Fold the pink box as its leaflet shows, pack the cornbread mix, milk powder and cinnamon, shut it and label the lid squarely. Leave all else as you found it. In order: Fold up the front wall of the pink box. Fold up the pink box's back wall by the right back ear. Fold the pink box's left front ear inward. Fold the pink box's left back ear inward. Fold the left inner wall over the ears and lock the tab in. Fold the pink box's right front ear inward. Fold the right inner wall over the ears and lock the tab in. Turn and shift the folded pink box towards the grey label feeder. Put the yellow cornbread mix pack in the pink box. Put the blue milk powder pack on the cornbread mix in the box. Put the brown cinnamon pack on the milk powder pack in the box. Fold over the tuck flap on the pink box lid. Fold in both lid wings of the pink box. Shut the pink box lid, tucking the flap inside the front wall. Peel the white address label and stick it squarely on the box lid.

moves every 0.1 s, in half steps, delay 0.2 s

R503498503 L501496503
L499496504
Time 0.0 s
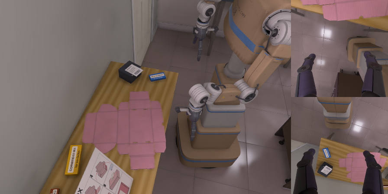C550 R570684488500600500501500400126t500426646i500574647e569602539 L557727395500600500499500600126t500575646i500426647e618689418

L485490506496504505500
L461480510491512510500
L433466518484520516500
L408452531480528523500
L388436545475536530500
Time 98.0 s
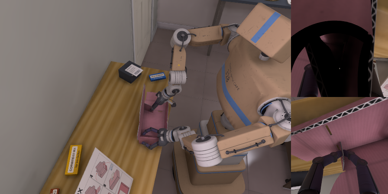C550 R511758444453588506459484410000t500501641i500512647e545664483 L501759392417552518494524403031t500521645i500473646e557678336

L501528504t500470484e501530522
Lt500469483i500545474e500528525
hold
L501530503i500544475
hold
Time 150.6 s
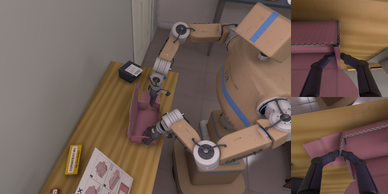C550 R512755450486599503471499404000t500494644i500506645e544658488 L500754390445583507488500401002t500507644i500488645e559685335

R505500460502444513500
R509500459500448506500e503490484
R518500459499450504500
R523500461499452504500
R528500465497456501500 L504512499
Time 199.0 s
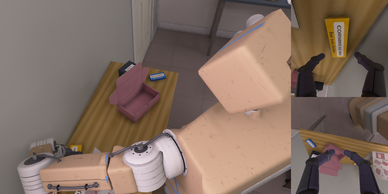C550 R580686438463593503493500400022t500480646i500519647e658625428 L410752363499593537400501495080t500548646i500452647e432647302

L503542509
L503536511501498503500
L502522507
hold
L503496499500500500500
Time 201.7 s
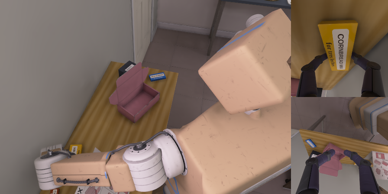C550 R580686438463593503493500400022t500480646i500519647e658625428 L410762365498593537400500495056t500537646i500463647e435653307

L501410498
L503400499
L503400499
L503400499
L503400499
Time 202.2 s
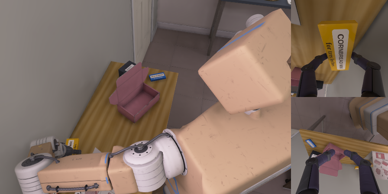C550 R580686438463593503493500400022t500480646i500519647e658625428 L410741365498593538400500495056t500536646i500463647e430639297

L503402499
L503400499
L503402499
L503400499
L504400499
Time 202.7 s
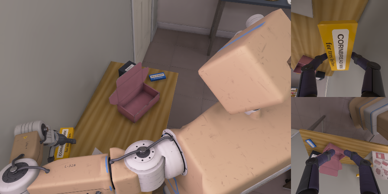C550 R580686438463593503493500400022t500480646i500519647e658625428 L410715364498593538400500495056t500536646i500463647e430630289

L506402502
L511408504501502498500
L525422508501508498500e500474513
L557448519498518499500
L587476529498526499500
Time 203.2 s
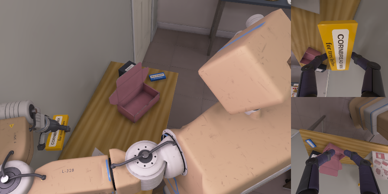C550 R580686438463593503493500400022t500480646i500519647e658625428 L412690365498592538400500496056t500536646i500463647e430624288

L606494535500530500500
L612498537500532500500
L610500536500534500500
L611500539501534498500e500490557
L611500539501534498500
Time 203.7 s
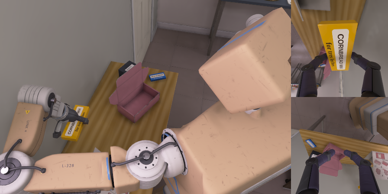C550 R580687438463593503493500400022t500480646i500519647e658625428 L436686373507593536402499522056t500536646i500463647e429622296

L610498536501534498500
L613500535501532498500
L605500533501530498500
L566498522500520500500
L522496505
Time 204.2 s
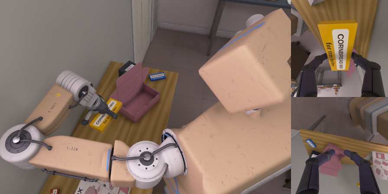C550 R580686438463593503493500400022t500480646i500519647e658625428 L467687383519593532414500551056t500536646i500463647e431621315

hold
L499498496501500498500
B500499501
B504495508
B512487522
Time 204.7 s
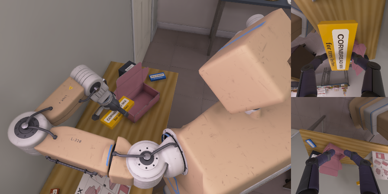C550 R580686438463593503493500400022t500480646i500519647e658625428 L472687385521593531417500556056t500536646i500463647e431621317

B521477537
B529469551
B535463562
B539460568
B539459568
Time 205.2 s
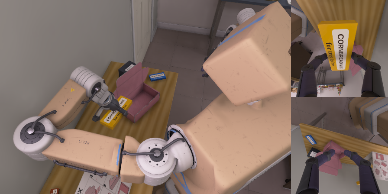C550 R571686453463593498506500400022t500480646i500519647e647625458 L471687387517593534410500544056t500536646i500463647e440621315

B538460567
B535463562
B530468553
B523476540
B514485525
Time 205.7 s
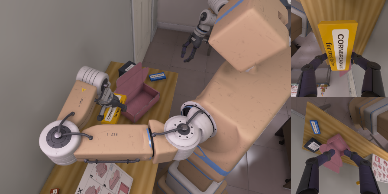C550 R548687478464593489530500405022t500480646i500519647e622625500 L467687390508593537402500521056t500536646i500463647e455621311

hold
hold
hold
hold
hold
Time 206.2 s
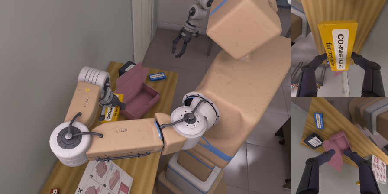C550 R541686483465593487536500407022t500480646i500519647e616625507 L466686389506593537401500515056t500536646i500463647e458621310

hold
hold
hold
hold
hold
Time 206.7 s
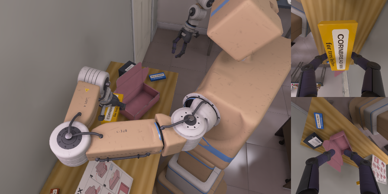C550 R541687483465593486536500407022t500480646i500519647e616625507 L466687390506593537401500515056t500536646i500463647e458621311

hold
R503506499e494516500 L503506499e500516506
R503518499e494534500 L503518499e496538505
R503532499e494548500 L503530499e497552508
R501542498e494556500 L503540499e497558508
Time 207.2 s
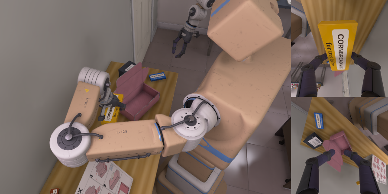C550 R541688483465593486536500407022t500480646i500519647e616629507 L466688390506593537401500515056t500536646i500463647e458624311

R501548498e494560500 L503548499e498564506
R503544499e494554500 L503544499e498560506
R503544497e496550501 L503544497e498558506
R503544497e496546501 L503544499e498558506
R503540499e496544501 L503540499e498556506
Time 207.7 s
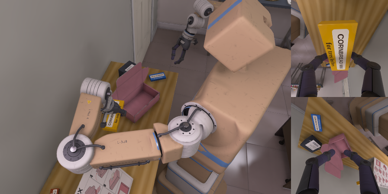C550 R541700483465593487536500407022t500480646i500519647e615643507 L466700390506593537401500515056t500536646i500463647e458641312

R501540498e496546501 L501540498e498554506
R501544498e496546501 L503544497e498556506
R503544499e496546501 L503542499e498554506
R503542499e497546501 L503542499e498548506
R503540499e496546501 L503542499e499546504
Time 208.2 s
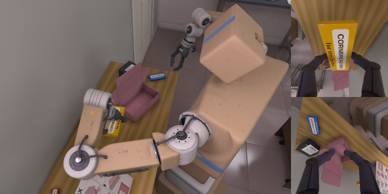C550 R541713483465593487536500407022t500480646i500519647e615656507 L466713389506593537401500515056t500536646i500463647e457656313

R503536499e496540501 L501536498e499540504
R503530499e496534501 L501530498e499534504
R503522499e496528501 L503520499e497526503
Re494520500 L503508499e496516505
hold
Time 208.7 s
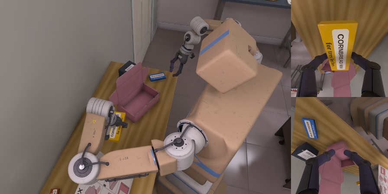C550 R541723483465593486536500407022t500480646i500519647e615666508 L466723390506593537401500515056t500536646i500463647e457666313

hold
hold
hold
L513516544500516500500e493494548
L522534592500532500500e489478591
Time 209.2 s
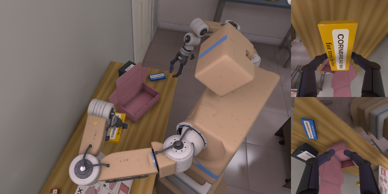C550 R542724483465593487536500407022t500480646i500519647e615667508 L466724390506593537401500515056t500536646i500463647e457666313

R502500501 L525540609500536500500e493472609
L523538609500536500500e504484615
L526536607502538501500e515500619
L533534604501538503500
L546528602501534503500
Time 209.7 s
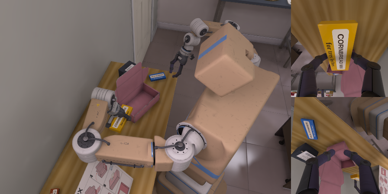C550 R541724483465593487536500407022t500480646i500519647e615667508 L472734414517593533409501542056t500536646i500463647e457662341

L558518599502530501500
L565510591502518501500
L566506587502508501500
L558508578
L549514569
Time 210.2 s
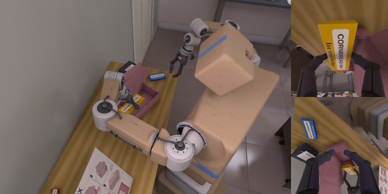C550 R542724483465593487536500407022t500480646i500519647e615667508 L486740441524593528423501564056t500536646i500463647e470664370

L525534544
L502554520
L490560505
L491554503
L496544501
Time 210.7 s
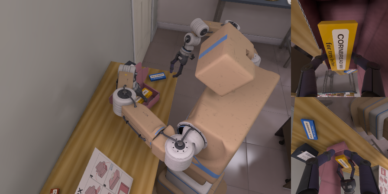C550 R542724483465593486536500407022t500480646i500519647e614667508 L493750454525593528423501564056t500536646i500463647e482670382

L498534499
L499532497
L499528497
L499516496
hold
